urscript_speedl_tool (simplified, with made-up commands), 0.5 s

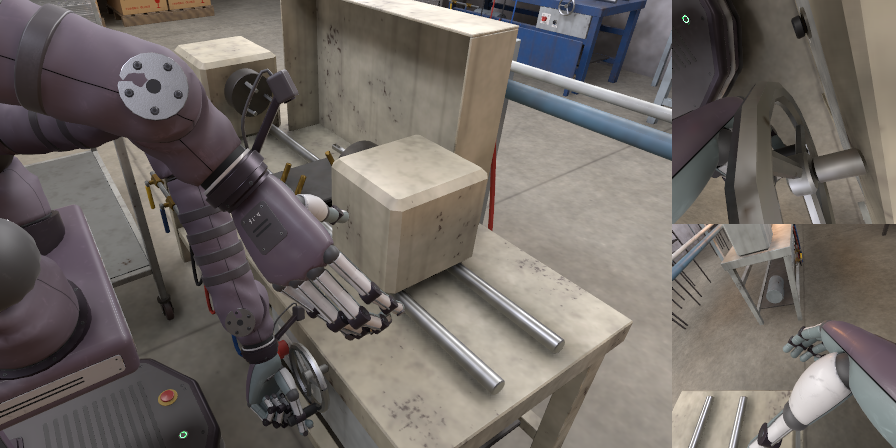R 28 330 405, 59 68 43, 36 25 -90, 114, tips 15 -24 137, 21 109 141, 4 109 141, -13 110 136, -28 111 118. L -55 783 491, 62 41 -66, 40 -90 -18, 0, tips 8 -46 134, 18 -32 132, 7 -40 66, -9 -35 59, -22 -34 53. Camera 1301, 0 57 82, 100 0 0

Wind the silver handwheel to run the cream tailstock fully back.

right: speedl(in_tool([0.000, 0.001, -0.001, 0.00, 0.00, 0.00]), a=5)
right: rq_move(0)
right: set_thumb([0.000, 0.000, 0.000])
right: set_index([0.000, 0.000, 0.000])
right: set_middle([0.000, 0.000, 0.000])
right: set_ring([0.000, 0.000, 0.000])
right: set_little([0.000, 0.000, 0.000])
left: speedl(in_tool([-0.018, 0.154, -0.119, 0.00, 0.00, 0.00]), a=5)
left: rq_move(255)
left: set_thumb([0.000, 0.002, 0.002])
left: set_index([0.002, 0.004, -0.004])
left: set_middle([0.000, 0.000, 0.000])
left: set_ring([0.000, 0.000, 0.000])
left: set_little([-0.002, -0.003, -0.002])
